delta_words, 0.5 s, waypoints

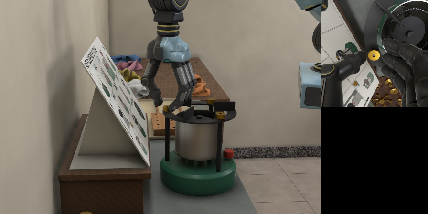R 19 326 1164, 0 100 1, 92 0 -40, 31, tips 0 -28 176, 30 26 178, 0 26 179, -30 26 178. Base. Camera 1369, 0 29 96, 100 0 0

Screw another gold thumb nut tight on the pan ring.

R left 1 down 6 away 1 ccw 51 close 10t500504500i500496500m500494499r500495500 B500500500
